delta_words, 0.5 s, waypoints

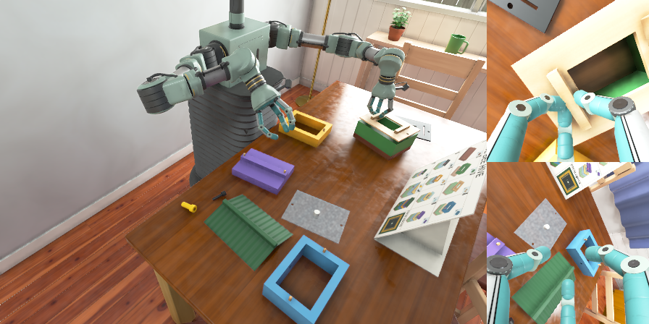R 140 530 728, 54 64 -54, -35 -42 -84, 50, tips 0 -33 146, 28 17 146, -28 17 146. L 612 686 1081, 11 99 -3, 54 -9 -83, 8, tips 0 16 146, 6 -8 143, -6 -8 143. Base. Camera 807, 2 68 74, 100 -3 0

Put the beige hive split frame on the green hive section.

R right 0 open 1t500499500i501500501m499500501 L down 14 tipaway 0 close 8t500481490i487513489m512514489 B500500500
